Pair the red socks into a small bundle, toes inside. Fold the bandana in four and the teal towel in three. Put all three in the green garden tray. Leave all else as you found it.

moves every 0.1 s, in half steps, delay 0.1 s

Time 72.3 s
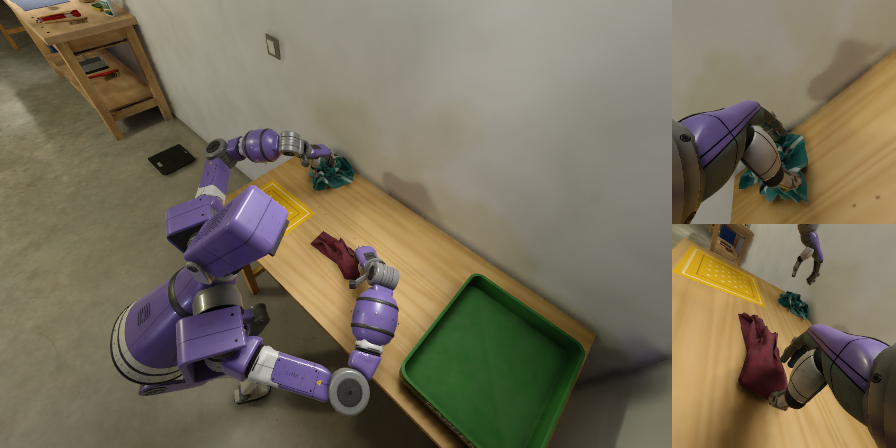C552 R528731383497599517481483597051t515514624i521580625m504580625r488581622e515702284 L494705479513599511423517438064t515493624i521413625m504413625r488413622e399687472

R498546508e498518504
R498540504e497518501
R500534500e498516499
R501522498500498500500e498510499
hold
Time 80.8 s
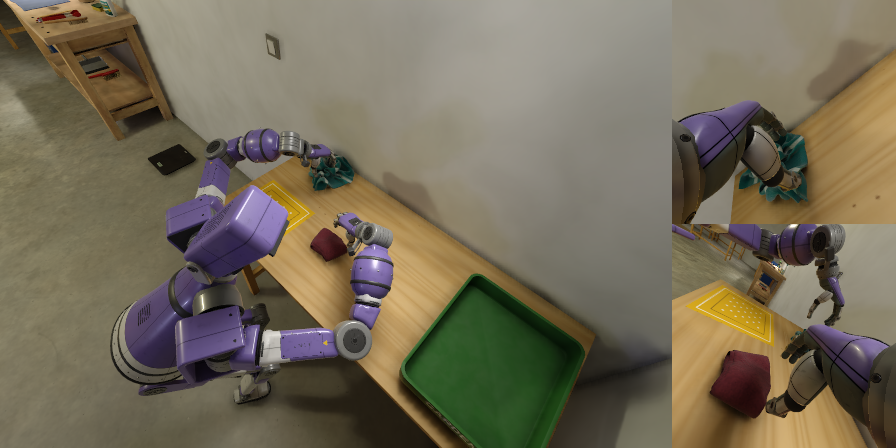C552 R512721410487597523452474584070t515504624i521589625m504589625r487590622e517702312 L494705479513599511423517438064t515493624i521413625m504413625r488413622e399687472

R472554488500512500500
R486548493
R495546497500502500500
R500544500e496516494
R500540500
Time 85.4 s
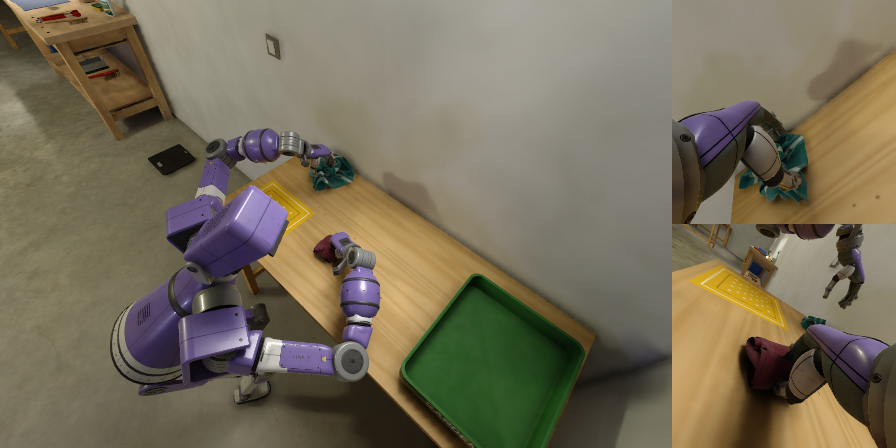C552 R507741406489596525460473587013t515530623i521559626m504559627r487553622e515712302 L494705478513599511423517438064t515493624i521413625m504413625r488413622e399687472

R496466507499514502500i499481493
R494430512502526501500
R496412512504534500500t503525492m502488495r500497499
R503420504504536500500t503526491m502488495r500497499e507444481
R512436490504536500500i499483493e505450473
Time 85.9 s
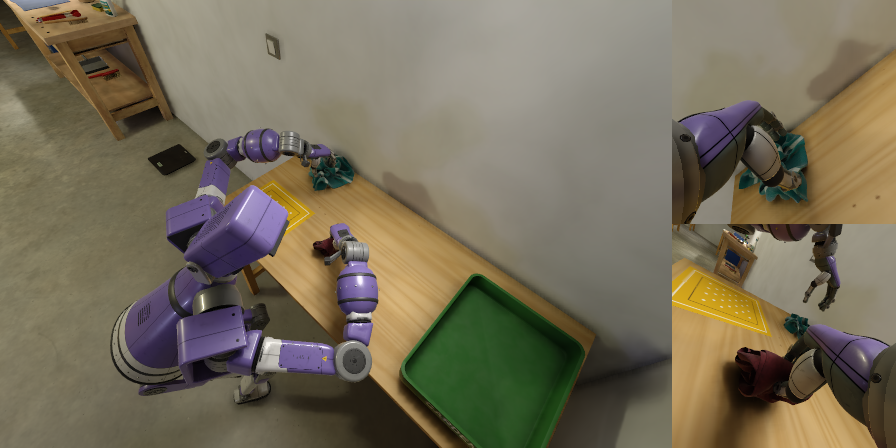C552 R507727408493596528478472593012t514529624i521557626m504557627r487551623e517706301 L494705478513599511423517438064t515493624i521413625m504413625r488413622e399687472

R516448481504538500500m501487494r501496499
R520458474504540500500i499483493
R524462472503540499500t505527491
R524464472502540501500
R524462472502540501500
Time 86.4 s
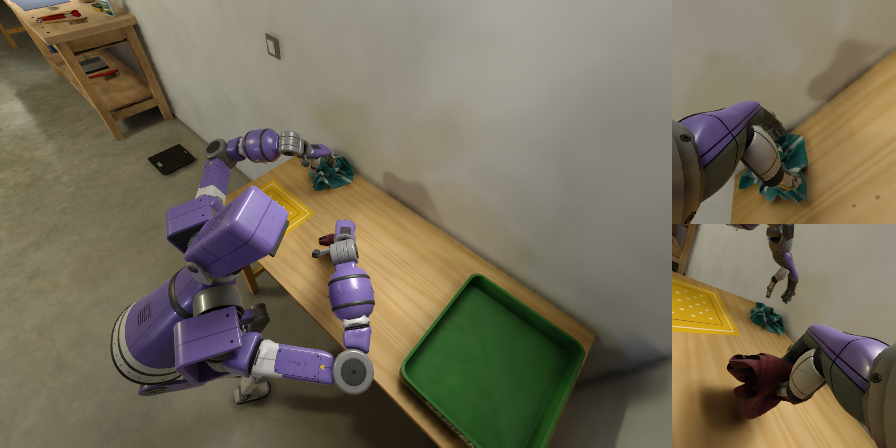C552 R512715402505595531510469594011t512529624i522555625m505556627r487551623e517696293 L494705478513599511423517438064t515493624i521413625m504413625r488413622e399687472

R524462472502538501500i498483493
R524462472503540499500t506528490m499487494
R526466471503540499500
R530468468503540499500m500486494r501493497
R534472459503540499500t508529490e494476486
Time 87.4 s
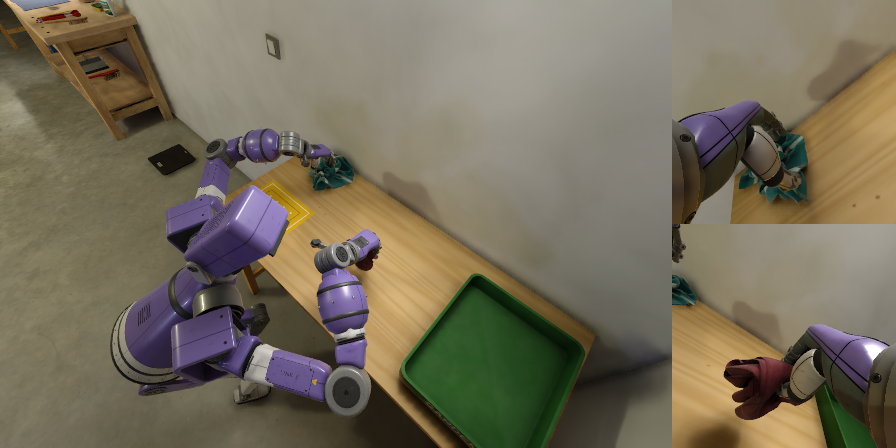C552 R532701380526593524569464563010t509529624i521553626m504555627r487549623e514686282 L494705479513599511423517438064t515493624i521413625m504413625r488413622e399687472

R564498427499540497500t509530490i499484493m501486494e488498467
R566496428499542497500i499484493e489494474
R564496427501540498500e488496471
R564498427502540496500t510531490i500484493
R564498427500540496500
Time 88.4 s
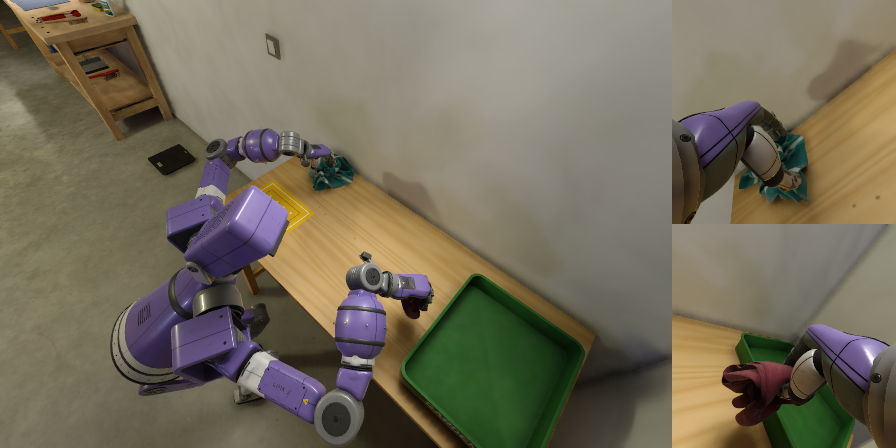C552 R567699342539592501592461502009t506527624i517551625m503553627r487548623e510686270 L494705478513599511423517438064t515493624i521413625m504413625r488413622e399687472

R535498462501522498500t511533489e501496503
R514500487i502484494e500498500
Rt512534489
Rm503486493
Rt510535488i495484493
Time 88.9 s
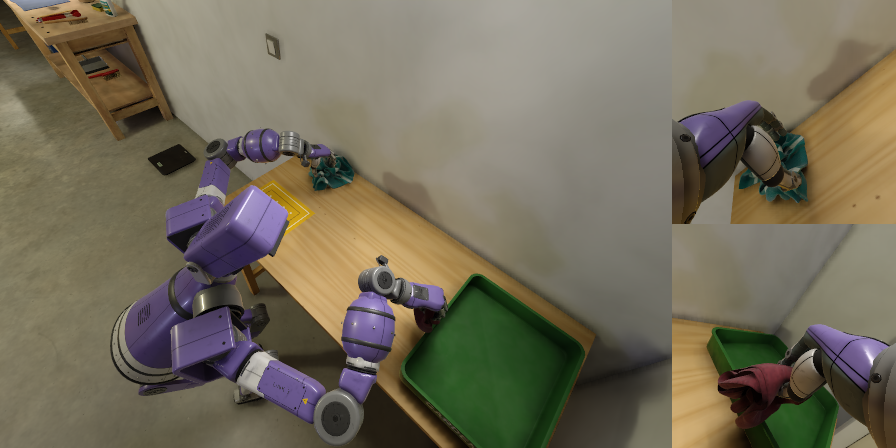C552 R574699335540591496591460489008t508527625i525549625m502553628r487548622e510685270 L494705478513599511423517438064t515493624i521413625m504413625r488413622e399687472

Ri494486493
Rt509536488
Ri496485493
hold
hold
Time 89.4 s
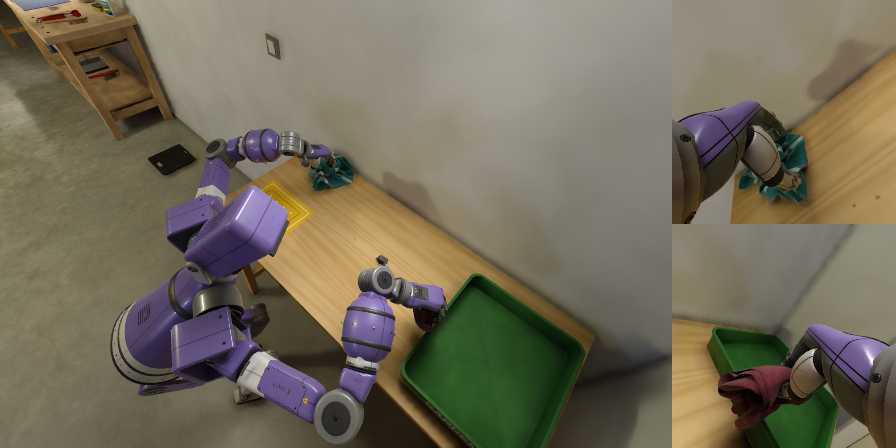C552 R574699335540591496591460489009t507527625i521549625m502553628r487547622e510686270 L494705478513599511423517438064t515493624i521413625m504413625r488413622e399687472

hold
hold
hold
hold
hold
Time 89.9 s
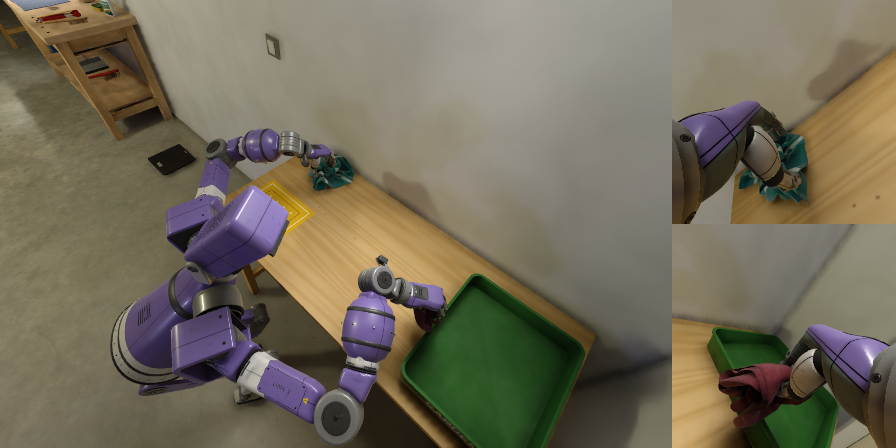C552 R574699335540591496591460489009t508527625i522550625m502553628r487547622e510686270 L494705478513599511423517438064t515493624i521413625m504413625r488413622e399687472

hold
R527502465499506497500
R555504432498510495500
R568506411498512495500
R567504413498510495500
R567504413498512495500e487504477
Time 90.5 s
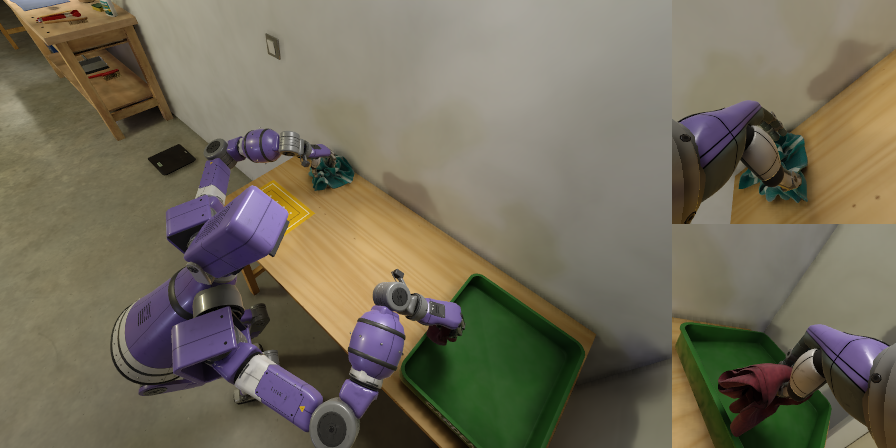C552 R585700321542590492589457484009t508527625i522550625m502553628r487547622e507687266 L494705478513599511423517438064t515493624i521413625m504413625r488413622e399687472

R568504416499512493500e489498483
R569504414499512493500
R566506415498510495500
R567506413496512494500
R567506418497512492500
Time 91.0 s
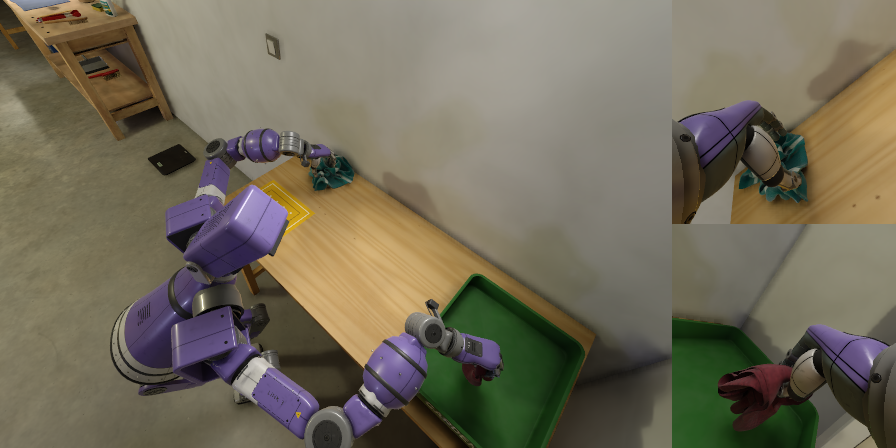C552 R603701299545588486585453476008t507528625i522550625m502553628r487547622e505689262 L494705478513599511423517438064t515493624i521413625m504413625r488413622e399687472

R567506418499510493500
R567506418499510493500
R567508418499512493500e517496529
R562516426498510495500
R553528437498508495500
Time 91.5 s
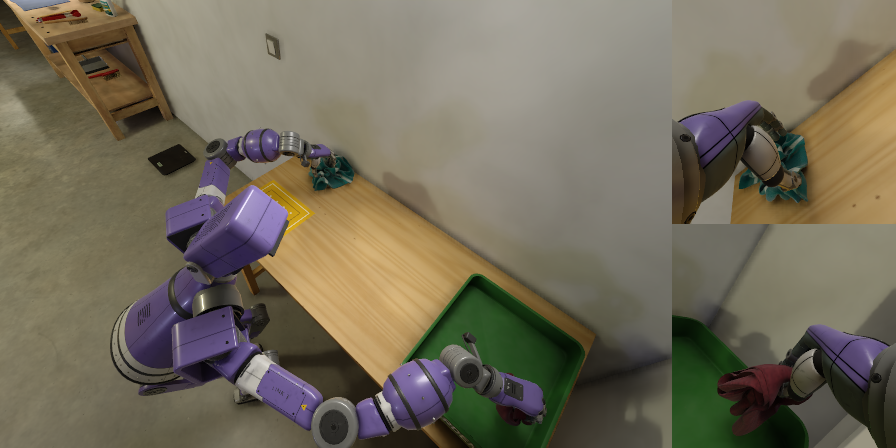C552 R621703277548586481580448468008t507528625i522549625m502553628r487548622e508690266 L494705478513599511423517438064t515493624i521413625m504413625r488413622e399687472

R543548452498506495500
R526568471501504498500
R507582490503502504500
R486584506504502509500
R470580514507502513500
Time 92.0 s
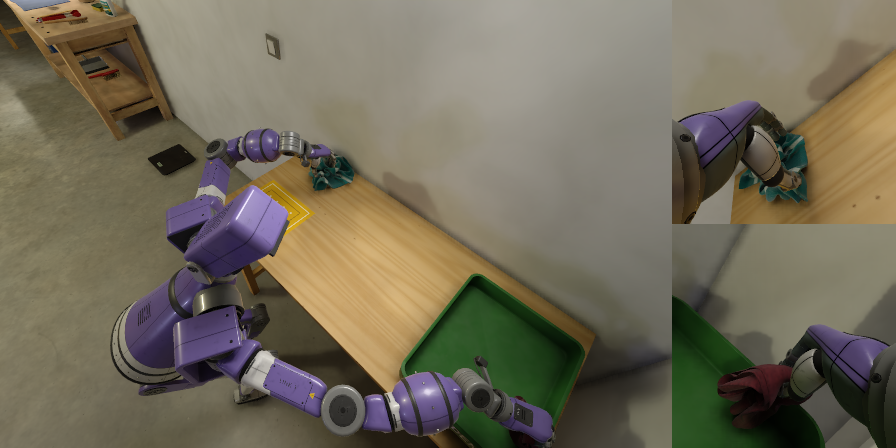C552 R628719268547586479579449465008t507528625i522549625m502553628r487548622e512694274 L494705478513599511423517438064t515493624i521413625m504413625r488413622e399687472

R456572520508500515500e479520462
R450564524509500518500e477510461
R447556524507500517500
R449550525507500517500
R469528516t509523494i499496498m502497497r500506500
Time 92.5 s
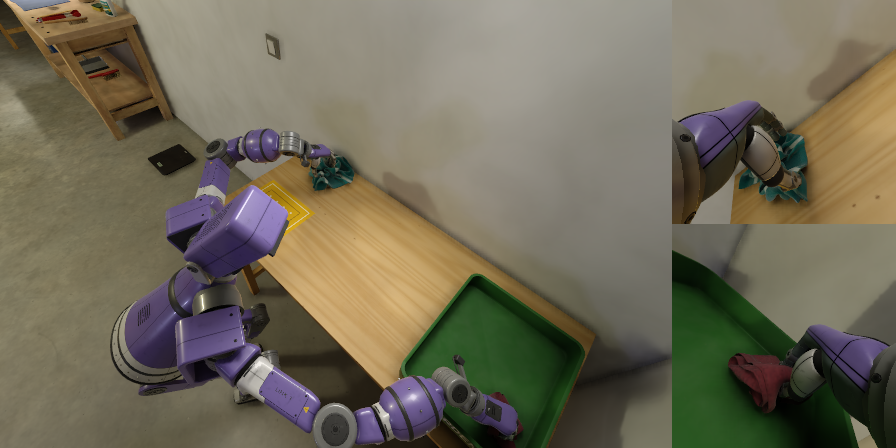C552 R615736273535593484585462463008t507527625i522549625m502553628r487548622e507699265 L494705478513599511423517438064t515493624i521413625m504413625r488413622e399687472

R488512505t508499500i500518502m501515500r498527502
R498508499501500503500t507483499i500533500m501528498r500534501
Rt506477499i499529499m501531498r501529499
R503500499t504477498i498524496m502523496
Rt502486499i499512498m501509498r501507498
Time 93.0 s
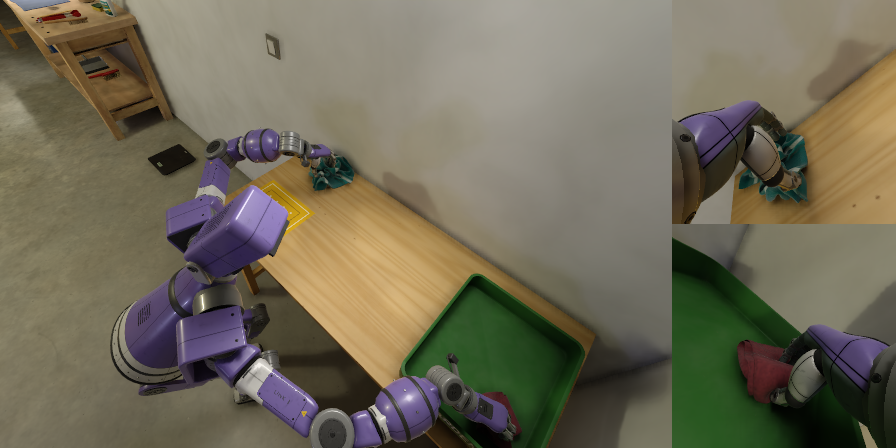C552 R612739275532594486586466462051t515515624i522580626m503582626r487581623e505700262 L494705478513599511423517438064t515493624i521413625m504413625r488413622e399687472

Rt501490499i500504499m500500499
Ri500499501
Ri500497501m500498501
hold
Rt499496500
Rt499497501
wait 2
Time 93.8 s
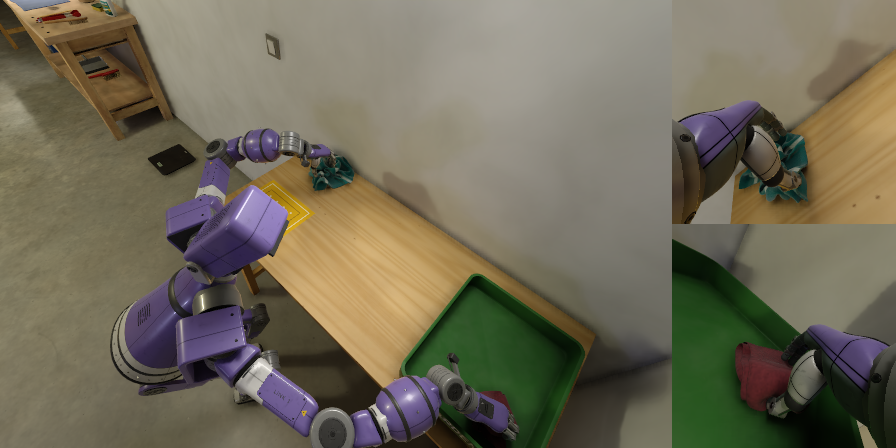C552 R612738275531594486586466462063t516506624i521585625m504585625r487586622e506700263 L494705479513599511423517438064t515493624i521413625m504413625r488413622e399687472

Rt499497501
R497498501t499497500
R480466508501500503500t499498500
R465428516503500504500
R452402523503500504500t500502500
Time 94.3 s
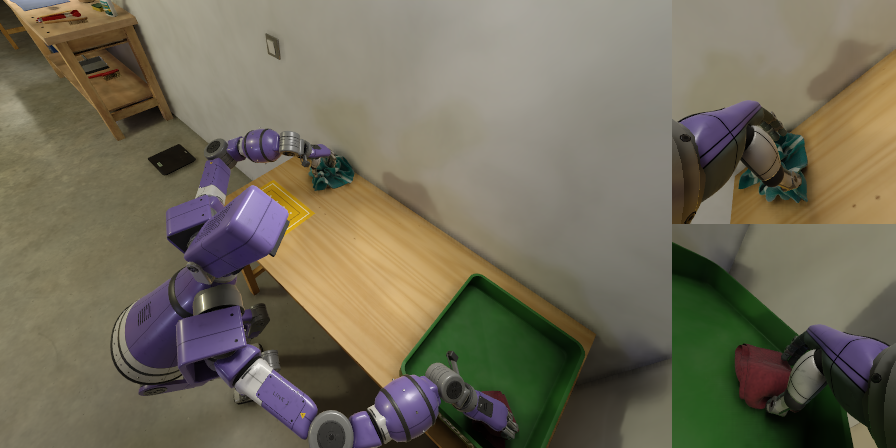C552 R610734276530594487586467462065t515505625i521585625m504585625r487586622e505699262 L494705478513599511423517438064t515493624i521413625m504413625r488413622e399687472

R450402524t500503500
R450402524e489466483
R452412523e492468489
R468440515e495474493
Re500492500
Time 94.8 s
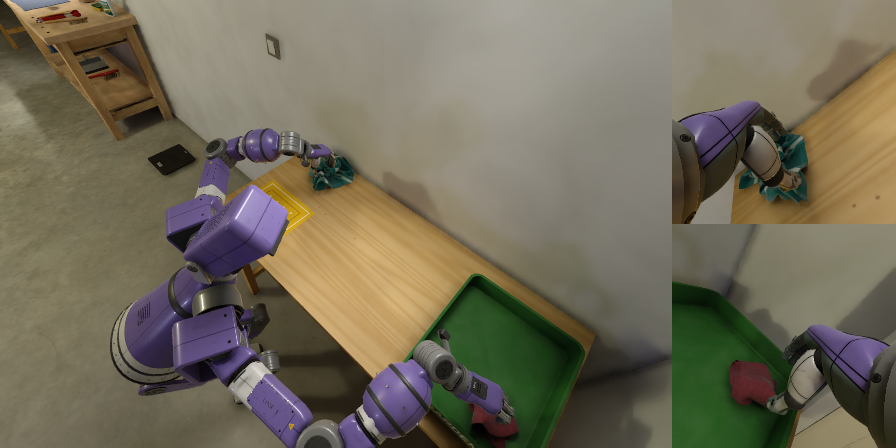C552 R597710282529595488587468461062t515508625i521585625m504585625r487586622e501691256 L494705478513599511423517438064t515493624i521413625m504413625r488413622e399687472

hold
R502500501
hold
hold
hold
R476506533499490497500i500499500r500498500 L511508474503504495500t500498500i500501500r500503500
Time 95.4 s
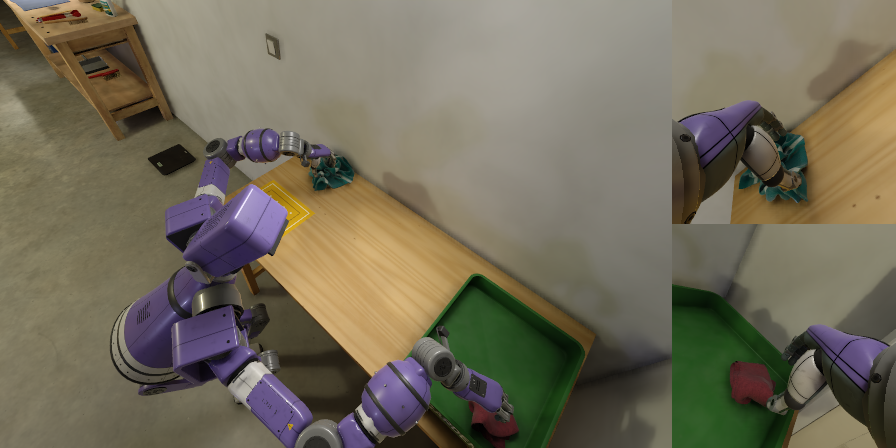C552 R597709282529595488587469461062t515508625i521585625m504585625r487586622e501690256 L494705478513599511423517438064t515493624i521413625m504413625r488413622e398686472

R451512569499482493500t500506500i500496500m500498500 L520516447505508489500t500492500i500504500m500502500
R440518586500478491500t500501500i500498500 L525522434506510488500t500497500i500502500r500502500
R441516584500476491500t500504500i500497500e486504484 L525522434505510489500t500495500i500503500r500501500
R441518584500474491500t500499500i500501500e489502487 L527522435505510489500t500502500i500501500m500502500
R440516586500474491500e493506492 L527522435506510488500
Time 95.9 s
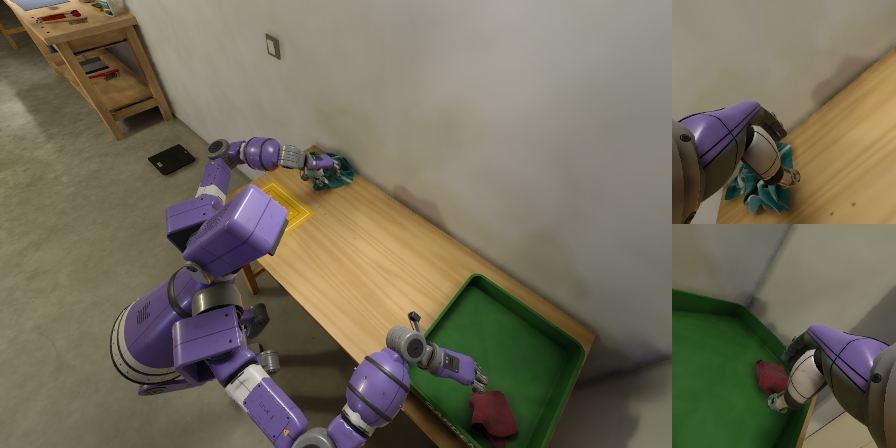C552 R586712298536593492589463475057t515511625i521583625m504583625r487584622e497692252 L499709467521597514421526444057t515488624i521416625m504415625r488416622e401688473

R441516584502476492500t500499500e497508496 L523520438506510488500
R440518586501476494500e504508505 L524522436505510489500
R440518586499476493500e510508512 L525520434505510489500
R440520586500476491500e511510513 L525522434506510488500
R442518583500476491500e514510516 L526522437506510488500
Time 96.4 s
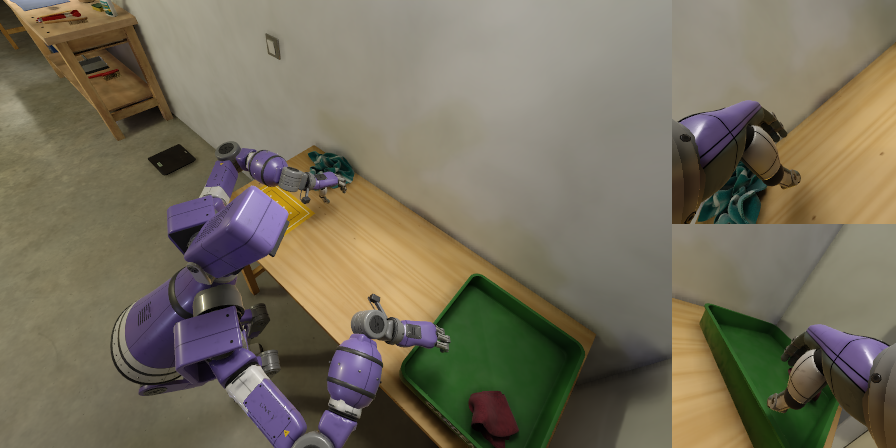C552 R570716321544590500590456495058t515510625i521583625m504583625r487584622e497694252 L506714450532593518420537453058t515489624i521417625m504416625r488416622e409690473

R441518584500476491500e519512523 L526522437505510489500
R444516583500476491500e523512530 L525520439505508489500
R442518587499476493500 L524522436506510488500
R443518585499476493500 L524522436508510488500e556516486
R441518584500476491500 L526522437508510488500e557516485
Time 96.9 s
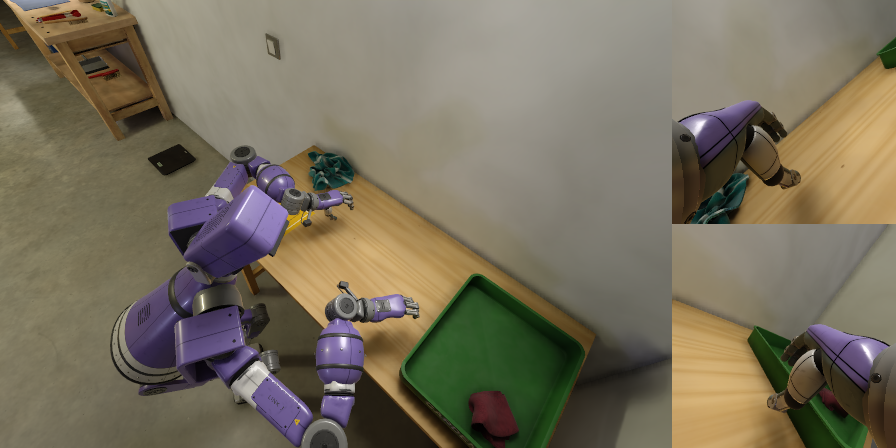C552 R555720343550586510585449514058t515510625i521583625m504583625r487584622e503697258 L513719433544588520421548462058t515489624i521417625m504416625r488416622e422693471

R441518584500476491500 L527522435506510488500e560518479
R445516580500476491500 L524522440505508489500
R465510550 L515512463504506493500
R486504518501494498500
hold
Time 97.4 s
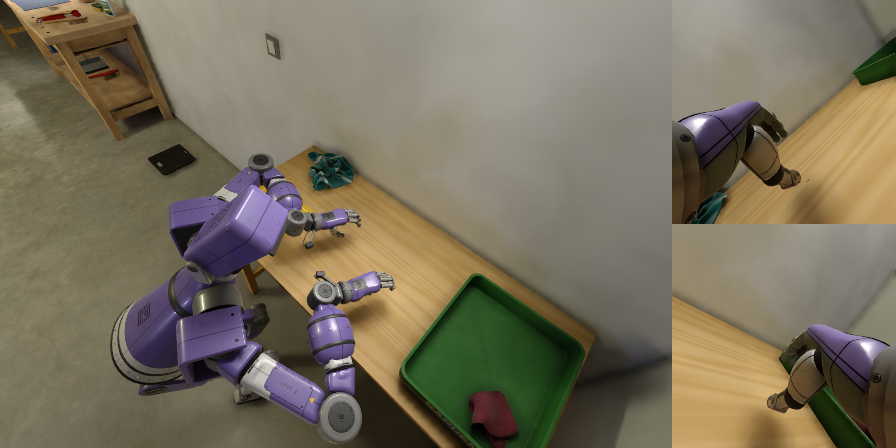C552 R541724362554582520577443529058t515510625i521583625m504583625r487584622e509702270 L520724419553582521423557471058t515489624i521417625m504417625r488416622e435698466

hold
L500500500
hold
B498501502
B491504507
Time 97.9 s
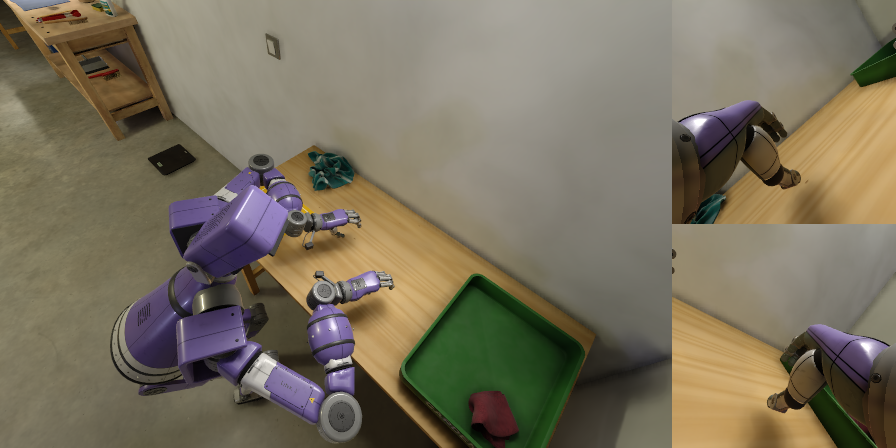C552 R541724363554582521576443529058t515510625i521583625m504583625r487584622e509702270 L520724419553582521423557471058t515489624i521417625m504417625r488416622e435698467

B481508514
B471513522
B462516529
B453519535
B446522540
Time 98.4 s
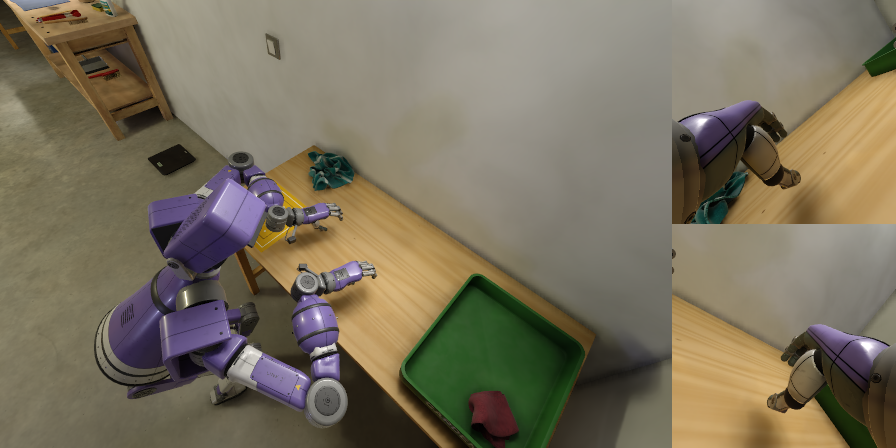C552 R525724373552582525574443535058t515510625i521583625m504583625r487584622e501702277 L500724427552582525425557466058t515489624i521417625m504417625r488416622e416698469

B441524545
B439525547
R502502501 B435526549
L498500499 B434526549
B437525548
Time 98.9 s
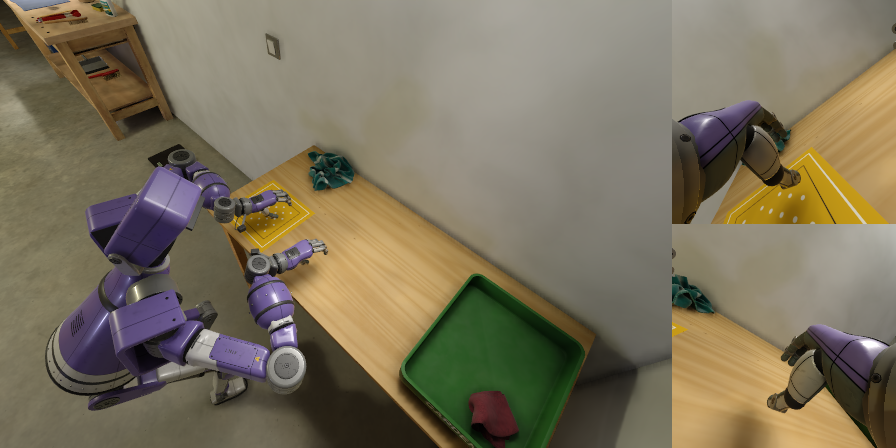C552 R483724393547582533567443547058t515510625i521583625m504583625r487584622e477702294 L449724442547582533432557454058t515489624i521417625m504417625r488416622e361698469

B441523545
B445522542
B450520538
B457518533
B466514526
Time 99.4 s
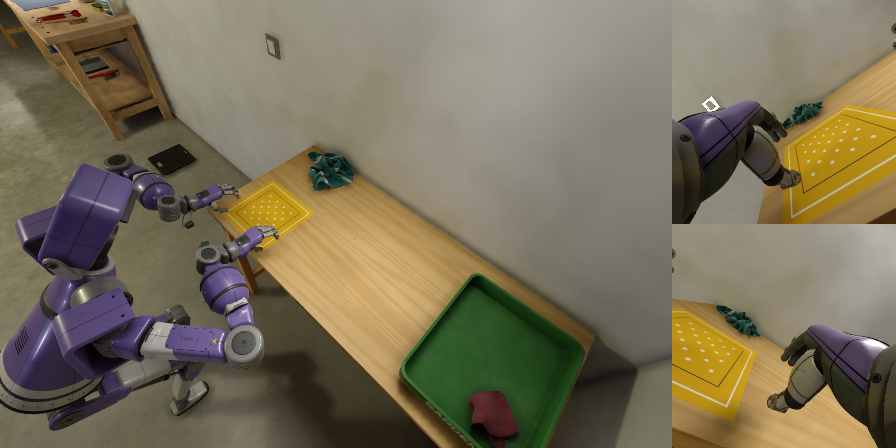C552 R441724404542582540559442557058t515510625i521583625m504583625r487584622e450703306 L400724448542582540441558444058t515489624i521417625m504417625r488416622e308698460

B476510519
B486506512
hold
hold
hold
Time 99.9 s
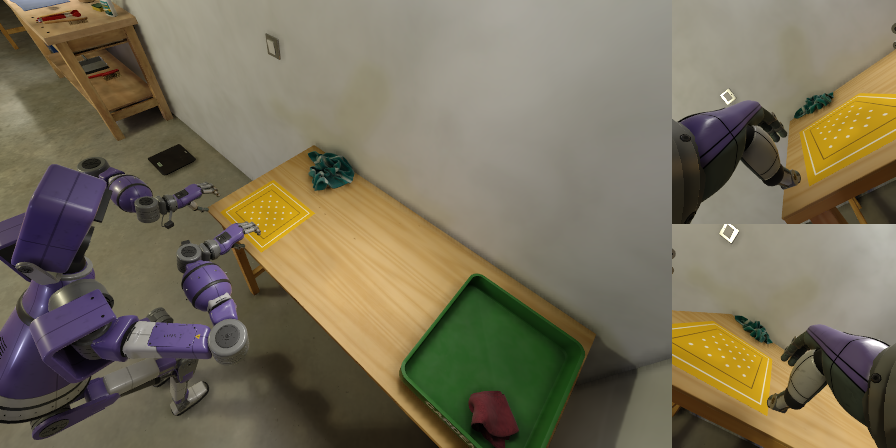C552 R429724407540582542556442559058t515510625i521583625m504583625r487584622e440703310 L385724448539582542443557441058t515489624i521417625m504417625r488416622e288698455

hold
hold
hold
hold
R502524501t500498500i500502500m500502500r500502500 L503524499t500503500i500497500m500498500r500498500
R502550501 L506550496
